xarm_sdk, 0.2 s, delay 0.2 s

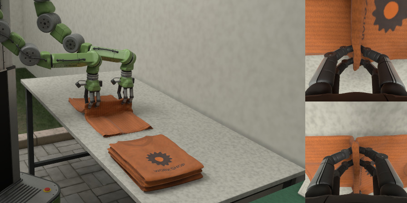R 441 126 71, 0 0 -100, -79 61 0, 4, tips 18 -10 145, 18 9 145, -18 10 144, -18 -10 144. L 562 280 72, 0 0 -100, -79 61 0, 4, tips 19 10 145, 18 -10 145, -18 -10 145, -18 10 145. Base. Camera 1347 -1475 775, -31 89 -34, 93 36 8
right.set_servo_cartesian([441.3, 126.0, 71.4, -180.0, 0.1, -127.7])
right.set_gripper_position(24)
right.move_thumb(18.3, -10.3, 144.8)
right.move_index(18.4, 9.3, 144.7)
right.move_middle(-18.4, 9.7, 144.2)
right.move_ring(-18.4, -10.5, 144.3)
left.set_servo_cartesian([562.0, 279.5, 71.7, -180.0, 0.1, -127.7])
left.set_gripper_position(26)
left.move_thumb(18.6, 10.3, 145.2)
left.move_index(18.4, -9.5, 145.0)
left.move_middle(-18.4, -10.0, 145.0)
left.move_ring(-18.4, 10.1, 145.4)
base.move(0.0, 0.0, 0.0)

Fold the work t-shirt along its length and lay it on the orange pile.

right.set_servo_cartesian([467.4, 105.3, 101.1, -180.0, 0.0, -127.7])
right.set_gripper_position(0)
right.move_thumb(18.3, 10.6, 133.4)
right.move_index(18.4, -21.6, 125.4)
right.move_middle(-18.4, -20.3, 126.3)
right.move_ring(-18.4, 20.4, 126.3)
left.set_servo_cartesian([589.0, 258.6, 100.7, -180.0, 0.0, -127.7])
left.set_gripper_position(0)
left.move_thumb(18.5, -11.9, 132.9)
left.move_index(18.4, 22.4, 125.4)
left.move_middle(-18.4, 22.2, 125.7)
left.move_ring(-18.4, -22.6, 125.0)
base.move(0.1, -0.1, 0.0)
